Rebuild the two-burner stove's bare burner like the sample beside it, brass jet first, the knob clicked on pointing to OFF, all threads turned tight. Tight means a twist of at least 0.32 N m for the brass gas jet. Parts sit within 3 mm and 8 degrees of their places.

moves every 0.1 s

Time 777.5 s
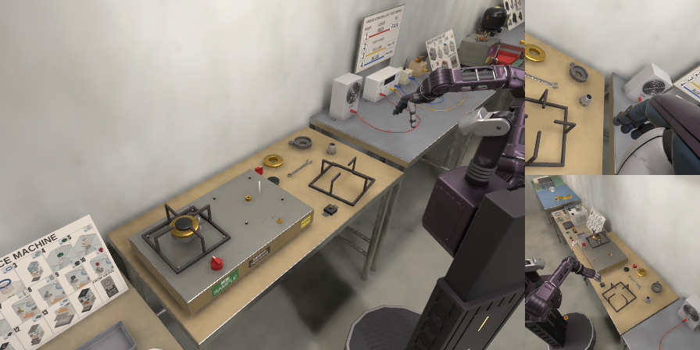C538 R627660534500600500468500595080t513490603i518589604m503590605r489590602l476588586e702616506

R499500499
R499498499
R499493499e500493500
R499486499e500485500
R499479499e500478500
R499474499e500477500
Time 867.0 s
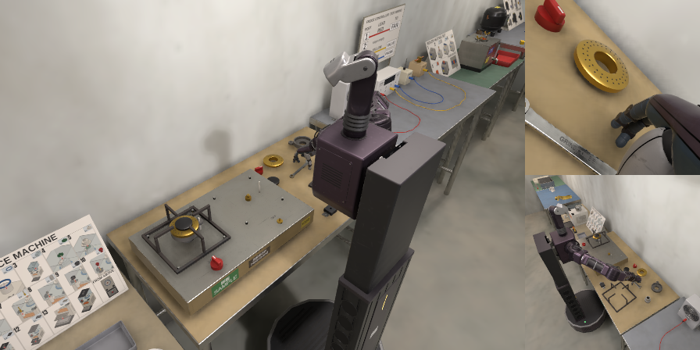C538 R549755598500600500426500567074t514494604i518586605m504576606r492533555l482533550e607662563

Ri502503499
Rt499497499i501503499m501508499
Ri501501500
hold
Ri500501500
hold
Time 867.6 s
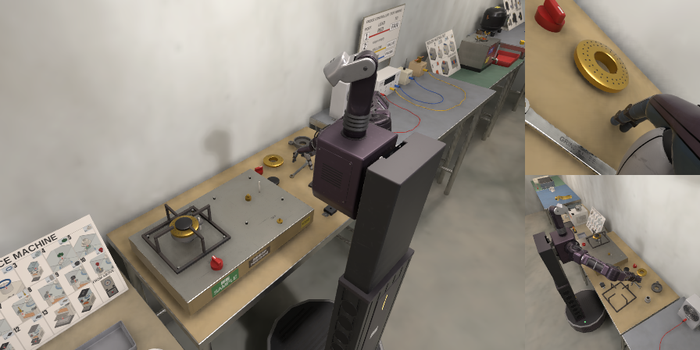C538 R549755598500600500426500567080t513489603i520589604m506590605r492533555l482533550e607662563

Rt500503501i500497501m500496500
R503497501500501500500t500512501i500488501m500488500
R508494505500502500500m500488500
R516489512500504500500t500513500i500490499m500488500
R524485518500506500500t500503500i500501500m500498500
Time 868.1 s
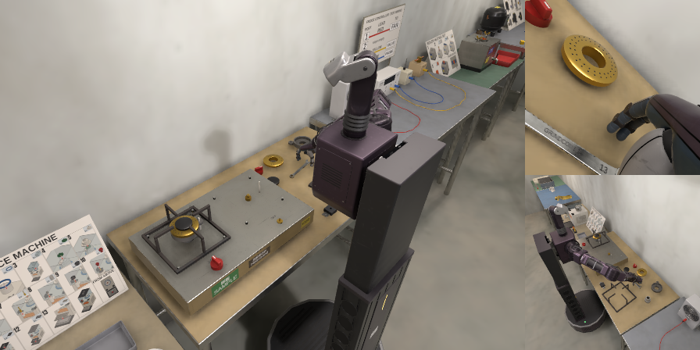C538 R554752602500600500428500570059t513503604i520575605m505575605r492533555l482533550e609660563

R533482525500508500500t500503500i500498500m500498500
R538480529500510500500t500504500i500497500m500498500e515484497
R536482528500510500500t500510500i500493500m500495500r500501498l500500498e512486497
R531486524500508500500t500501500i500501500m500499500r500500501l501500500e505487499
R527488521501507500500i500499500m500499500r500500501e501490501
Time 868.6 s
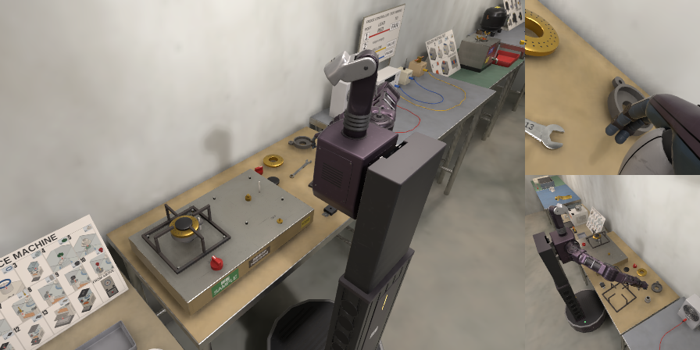C538 R570745614499600499439500579050t513510605i520572606m505572605r492534554l482533549e615652562

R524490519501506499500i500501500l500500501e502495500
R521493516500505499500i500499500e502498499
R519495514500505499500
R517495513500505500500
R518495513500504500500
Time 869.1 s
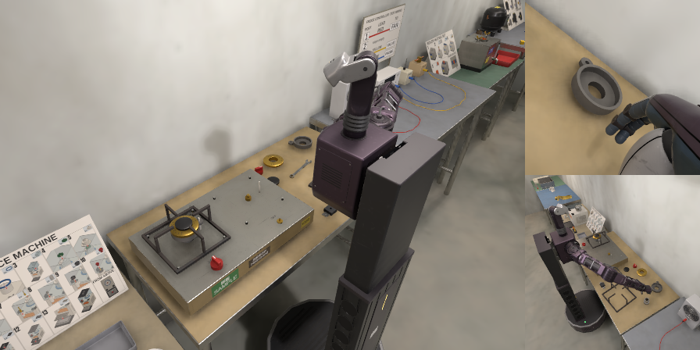C538 R582741623500600500447500585054t513506605i520573606m505572605r492534556l482533550e617652561

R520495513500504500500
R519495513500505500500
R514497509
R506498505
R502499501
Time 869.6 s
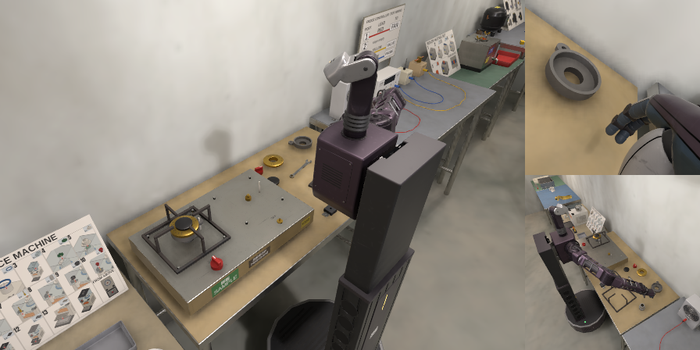C538 R589740629500600499452500588054t513506605i520573606m505572605r492534556l482533550e621656559

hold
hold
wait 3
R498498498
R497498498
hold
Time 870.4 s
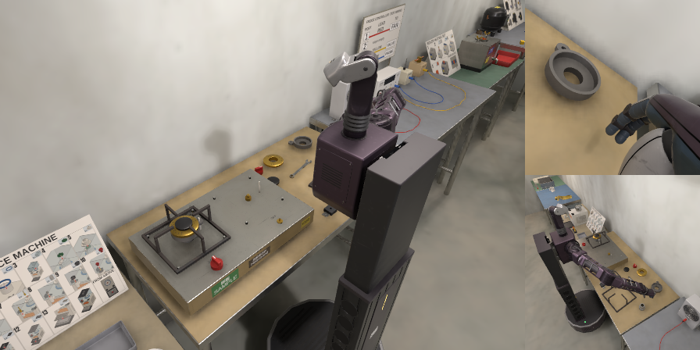C538 R589740629500600500452500587054t513506605i520573606m505572605r492534556l482533550e621656559

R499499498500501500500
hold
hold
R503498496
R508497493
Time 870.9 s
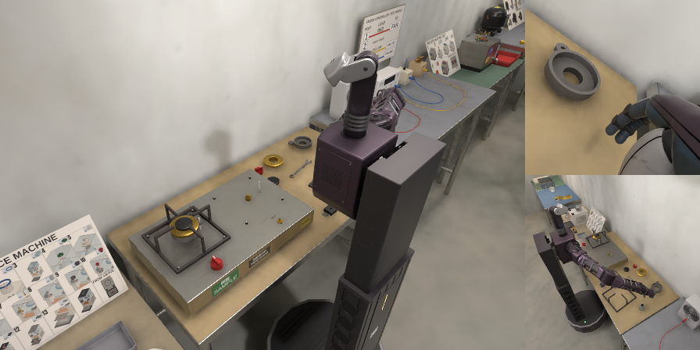C538 R589740628500600500452500588054t513506605i520573606m505572605r492534556l482533550e621656559

R517497489
R525497486
R531498483
R532499482
R528500484
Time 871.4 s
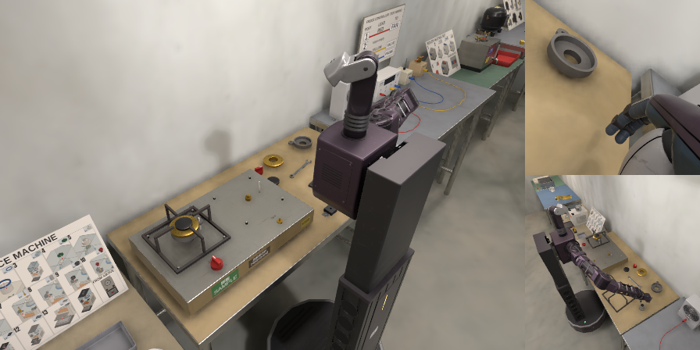C538 R602739622500600500452500588054t513506605i520573606m505572605r492534556l482533550e631654553

R521500488
R511500492
R504500496
R500500497
hold
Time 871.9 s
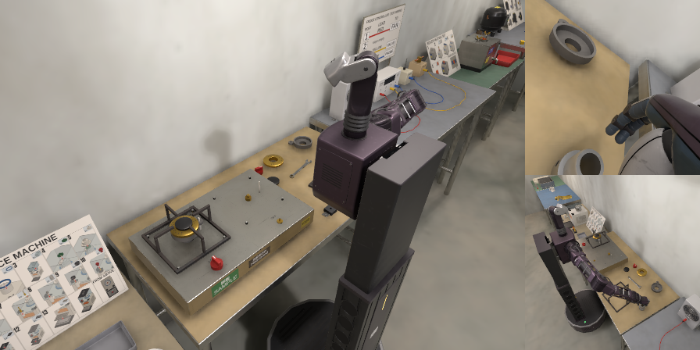C538 R608740619500600500452500588054t513506605i520573606m505572605r492534556l482533550e635654550

hold
R498501499
R498505499
R498510500
R498513500
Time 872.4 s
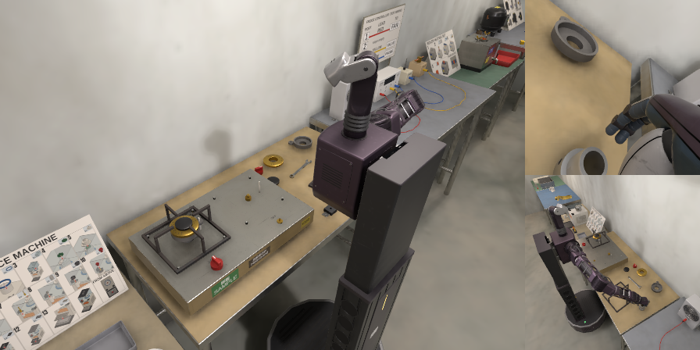C538 R608742619500600500452500588054t513506605i520573606m505572605r492534556l482533550e634655551

R499515500
R498515499t500505500i500496500m500495500
R499511499501500499500
R499508499t500505500i500496500m500495500
Rt500504500i500495500m500495500
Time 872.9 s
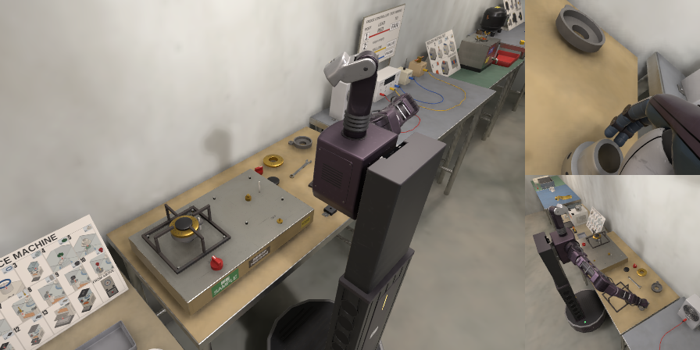C538 R608749619500600500452500588045t513510605i520569606m505567605r492534556l482533550e631659552

R498501498t500504500i500495500m500495500
R498499499t499504500i500495500m500495500
Rt499504500i500495500m500495500
R499499499t500504500i500494500m500495500
Rt500504500i500494500m500499500
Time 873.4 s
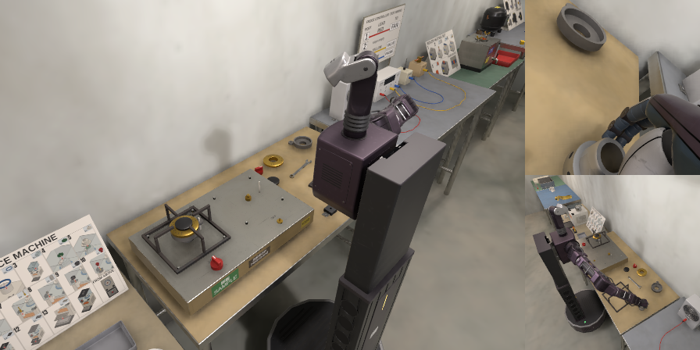C538 R608750619500600500452500588033t512516605i520561606m505561605r492534556l482533550e631660553

Rt500499500i500497500m500501500e502505498
Rt500506499i500497499m500497499r500500499l500500499
R500499498500500500500t501512497i499495498m500494498r500500498l500500498
R498499499t501509499i499496499m500495499r500500497l501500498
Rt501510498l501500498
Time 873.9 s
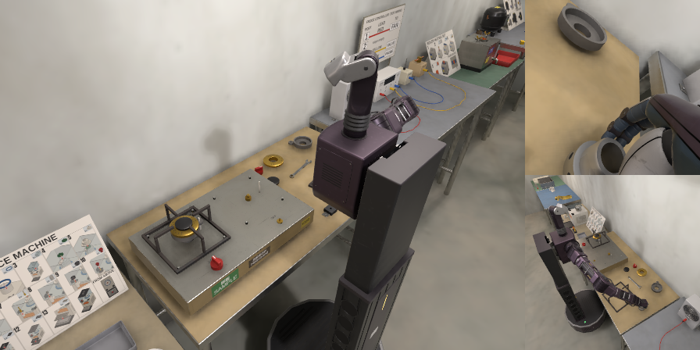C538 R608750619500600500452500588030t512517604i520560605m505560605r492534554l482533549e632661552

Ri499495499m500495499r500500498l501500498
Rr500500498l500500498
Rt501510498r500500498l500500498
Rr500500498l500500498
R498499500
Rr500500498l500501498
hold
